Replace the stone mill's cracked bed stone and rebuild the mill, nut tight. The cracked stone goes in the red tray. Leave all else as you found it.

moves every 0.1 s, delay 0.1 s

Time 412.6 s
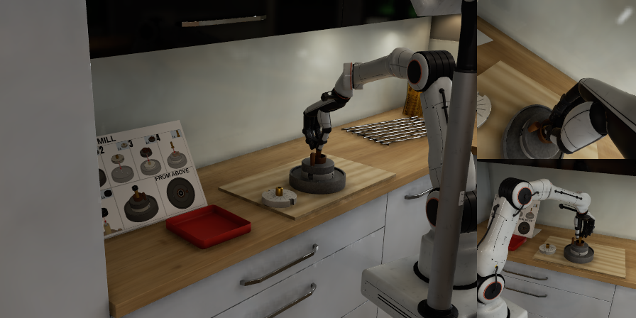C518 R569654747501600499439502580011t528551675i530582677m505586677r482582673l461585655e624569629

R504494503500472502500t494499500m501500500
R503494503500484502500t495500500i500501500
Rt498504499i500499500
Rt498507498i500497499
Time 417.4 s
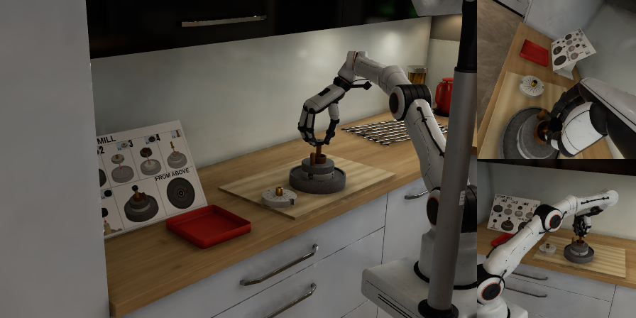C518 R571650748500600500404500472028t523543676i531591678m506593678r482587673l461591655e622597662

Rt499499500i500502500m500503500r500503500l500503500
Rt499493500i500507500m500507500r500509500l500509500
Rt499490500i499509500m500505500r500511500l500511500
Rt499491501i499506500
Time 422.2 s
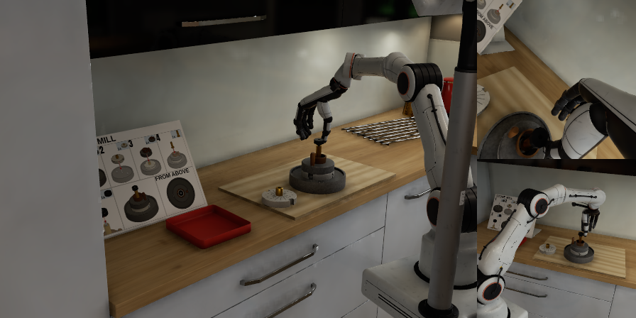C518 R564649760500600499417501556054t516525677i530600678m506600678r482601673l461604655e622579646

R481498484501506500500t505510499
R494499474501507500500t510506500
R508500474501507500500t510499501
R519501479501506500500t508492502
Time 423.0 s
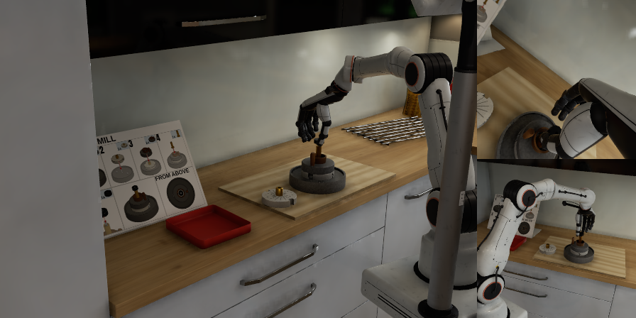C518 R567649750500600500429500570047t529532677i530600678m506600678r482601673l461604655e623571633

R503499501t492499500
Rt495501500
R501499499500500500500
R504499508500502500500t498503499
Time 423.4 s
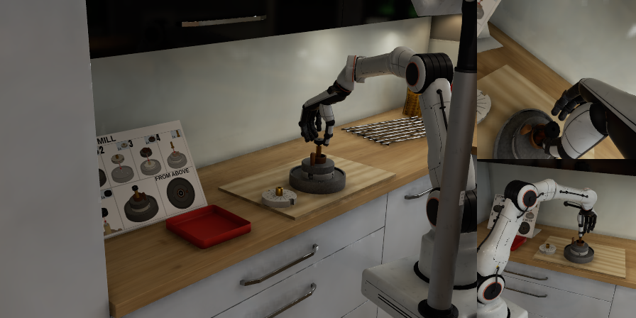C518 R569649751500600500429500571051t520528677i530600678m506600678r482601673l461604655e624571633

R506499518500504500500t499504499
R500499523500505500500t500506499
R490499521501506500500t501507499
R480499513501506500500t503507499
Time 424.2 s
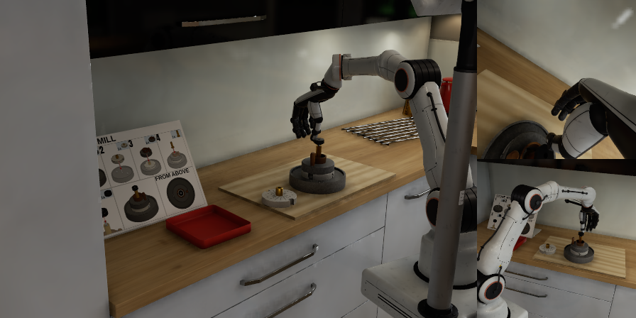C518 R561649761501600499440501580040t518539675i530600678m506600678r482601673l461604655e619576640

R512500475500506501500t504491502
R521501485500506500500t500487502
R527501496500506499500t496487502
R525501507499506499500t493490501
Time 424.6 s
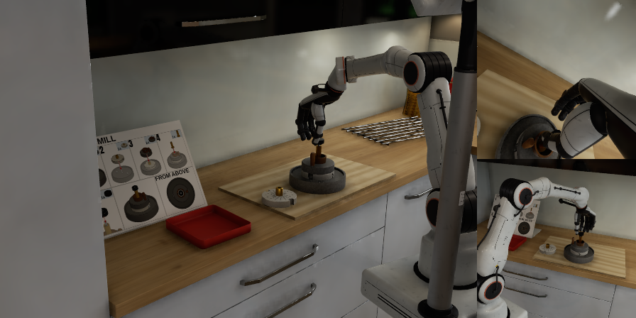C518 R565649751500600500448499586044t529535676i530600678m506600678r482601673l461604655e622569630

R520500518500505500500t492496500
R509500523500505500500t492501500
R498499523500506500500t494506499
R486499519500506499500t498509499
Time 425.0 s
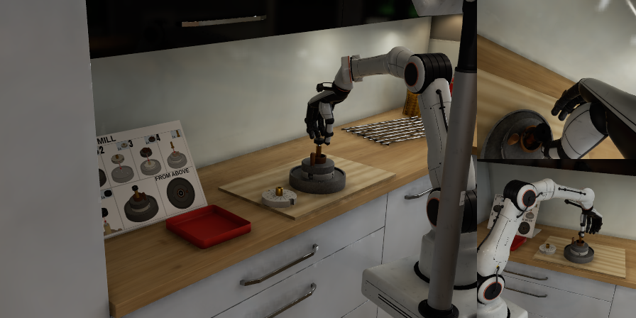C518 R572649759500600499456500590056t519523677i530600678m506600678r482601673l461604655e623571633

R477499511501506499500t502511499
R477499496501506500500t505508500
R483499480501506500500t507503500
R494499473501506500500t506498501
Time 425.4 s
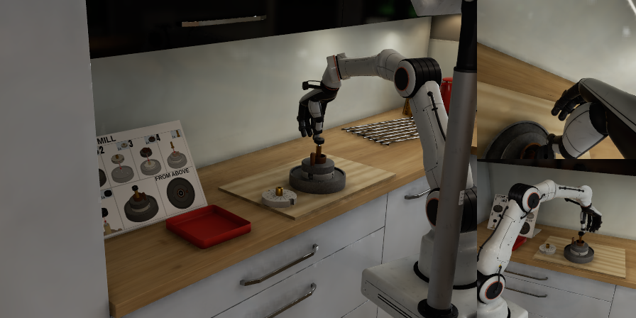C518 R564649762500600499464501593039t518540676i530600678m506600678r482601673l461604655e618575638

R506500473501506500500t503493501
R517501481500505500500t499491501
R524500488500505500500t496492501
R520500490
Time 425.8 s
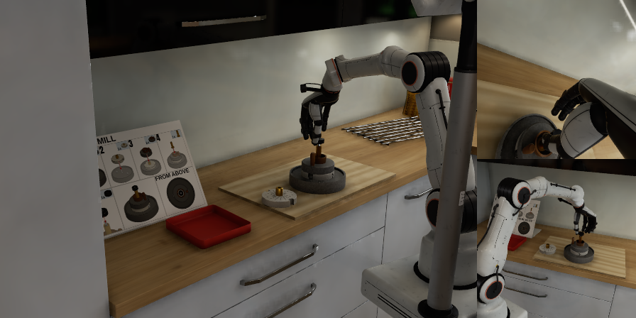C518 R566649752500600500473500596047t526532677i530600678m506600678r482601673l461604655e620569628

R510500487499501499500t495500500
R502500488499500499500t498501500
Rt499502500
Rt500502500
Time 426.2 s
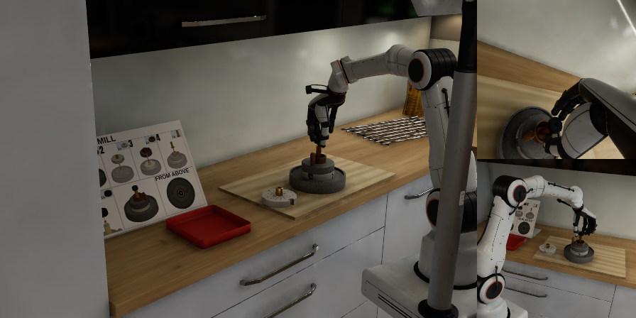C518 R570649748500600500475500597048t521531677i530600678m506600678r482601673l461604655e622566624

hold
Rt500503500i500499500m500499500r500498500l500498500
Rt500508500i500494500m500493500r500492500l500493500
Rt500513500i500489500m500488500r500488500l500488500
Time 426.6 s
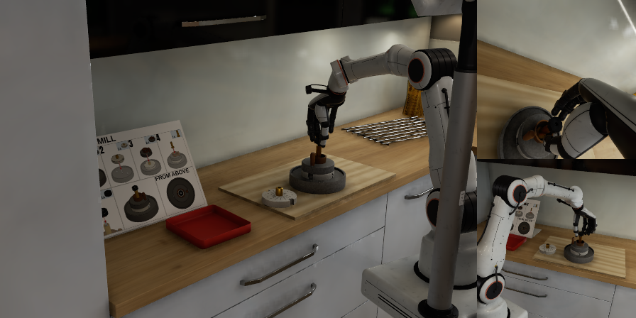C518 R570649748500600500475500597044t521534677i530600678m506599678r482600673l461603655e622566623

Rt500512500i500489500m500488500r500489500l500488500
Rt500505500i500496500m501500500r500494500l500495500
Rt500501499i500499499m500499499r500497500l500497500
Rt501506498i500497499m500498499
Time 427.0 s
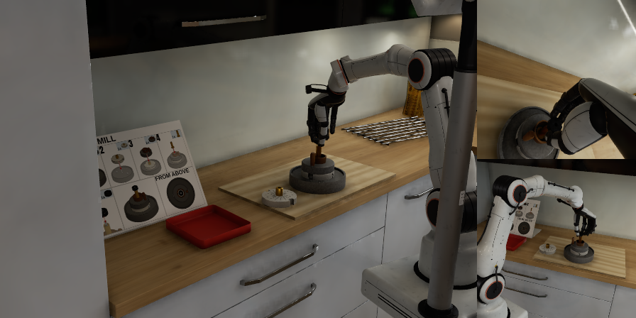C518 R570649749500600500475500597029t521542678i530592678m506593679r482588673l461591655e622566623

Rt501510496i500494498m500495498
Rt501508498i500495499m500496499
R501499499500492500500i499494499m500495499r500499500l501499500
R501499498500481500500
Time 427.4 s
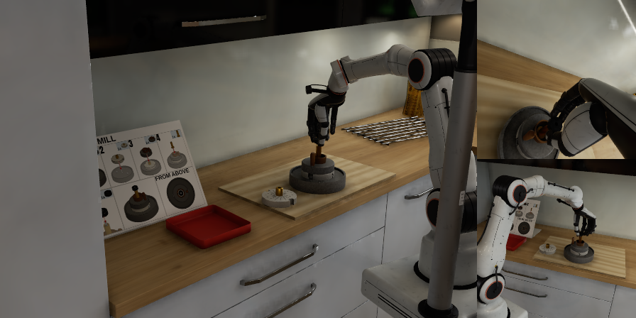C518 R570649748500600500473500596027t521544676i530593678m505593678r482587673l460590655e622566623

R502499498500476501500t501509498
R502499499499475501500t501510498i500493498m501495498
R502498499499475501500t501511497i500492498m501494498
R502498499500474501500
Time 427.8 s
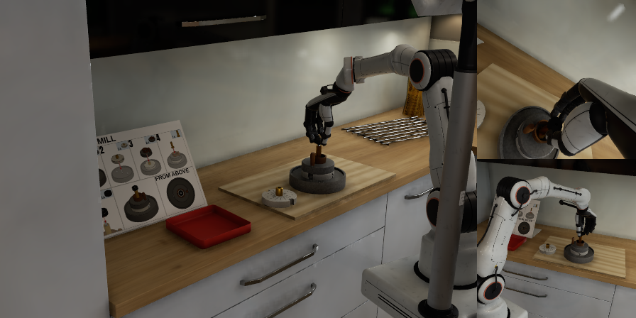C518 R570649748501600500445501583027t521544676i530593678m505592679r482586673l461589655e624567626

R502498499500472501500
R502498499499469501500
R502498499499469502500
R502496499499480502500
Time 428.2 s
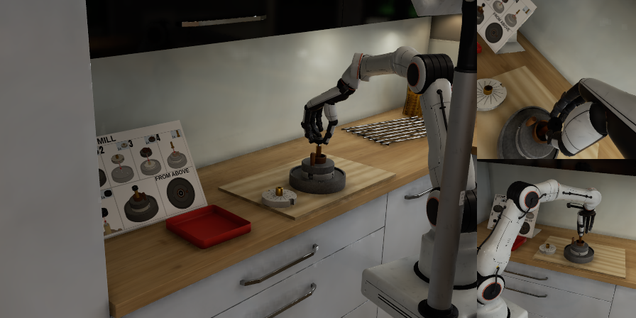C518 R571648748501600501412501547027t521544676i530592678m506592678r482586673l461589655e625571635

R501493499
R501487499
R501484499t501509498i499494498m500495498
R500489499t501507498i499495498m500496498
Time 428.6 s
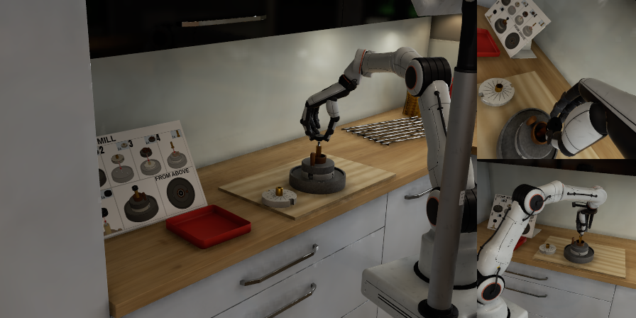C518 R571645748500600501407500536027t521544676i530592678m506592678r482586673l461589655e626574640

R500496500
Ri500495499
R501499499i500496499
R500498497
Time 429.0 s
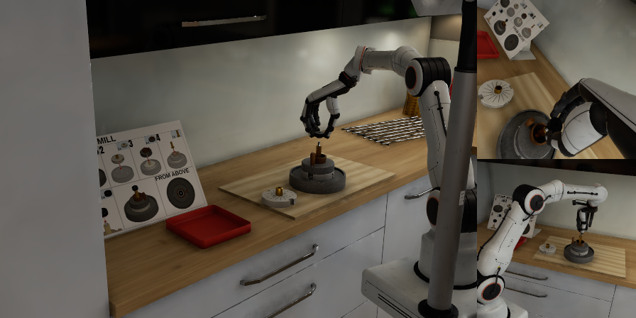C518 R571643748500600500407500537027t522543676i530592678m505591678r482586673l461589655e626574640

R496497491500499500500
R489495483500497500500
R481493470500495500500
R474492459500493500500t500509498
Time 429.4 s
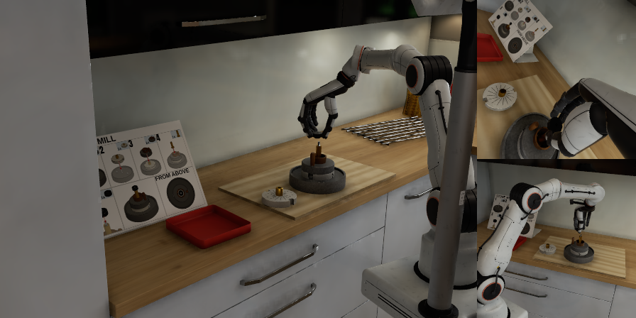C518 R567642743500600500406500534027t522543676i530592678m505591678r482586673l461589655e625573637

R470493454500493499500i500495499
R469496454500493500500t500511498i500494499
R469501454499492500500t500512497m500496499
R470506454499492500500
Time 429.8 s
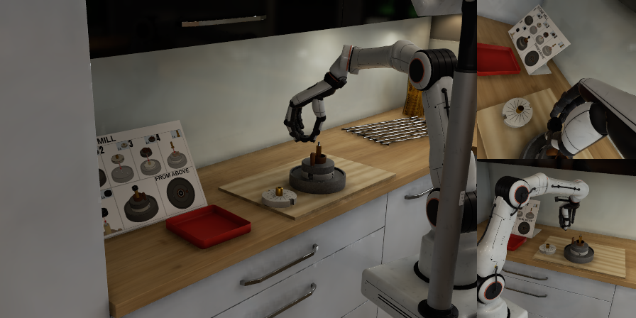C518 R554640724500600501403500523027t521543676i530592678m505592678r482586673l461589655e624567625

R472514456499492500500i499493498
R474522458499491501500m501495498
R476529462499492501500
R478535465499492501500
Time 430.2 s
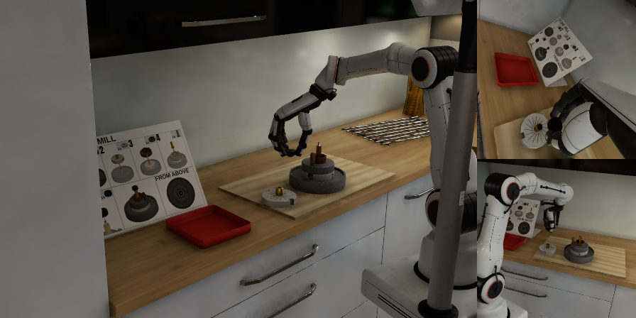C518 R541648705501600501401500511027t521544676i530592678m505592678r482586673l461589655e622564617

R480538468499492501500
R481541469500492501500
R482542470500493501500
R482541470500493500500
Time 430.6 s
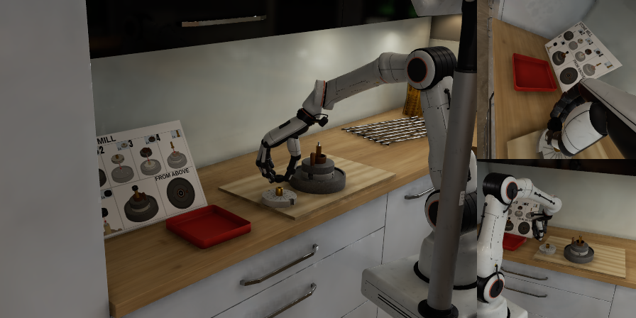C518 R532663693500600500400500500027t521544676i530592678m506592678r482586673l461589655e619564616

R482540471500493501500
R483539473500493501500
R489528481500495501500
R494516488499497501500
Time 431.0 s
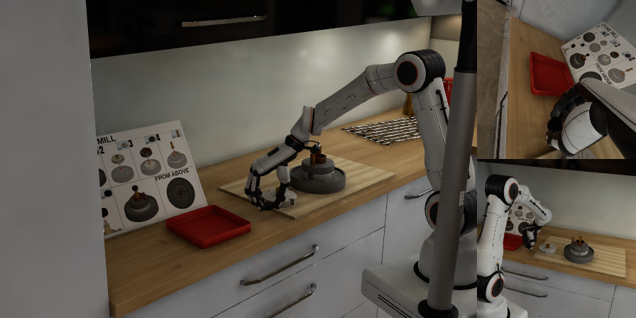C518 R524681680501600500401501489027t521544676i530592678m506592678r482586673l461589655e613567619

R497510494
R499510496500499501500t500507499i500495499m500496499
R500508498
R501505499
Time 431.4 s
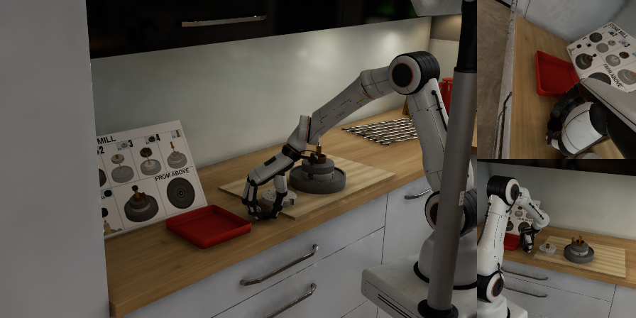C518 R521688676500600500401500486027t521543677i530591678m506592678r482586673l461589655e610568620

Rt501508498i499496499
R502501500
Rt501510497i499495498
Rt501511497i500494498m500495498
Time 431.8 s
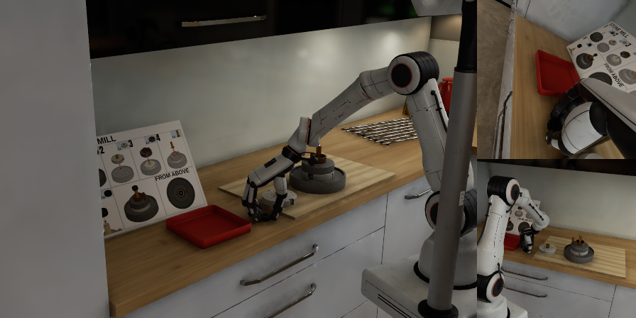C518 R521689676500600500401500486027t521543677i530591678m505592678r482586673l461589655e610568621

Rt501509498i500495499m500496499
R501501499t500503500i500498500m500499500
Rt500499500i500501500m500501500r500501500
Rt500498500i500502500m500502500r500502500l500502500
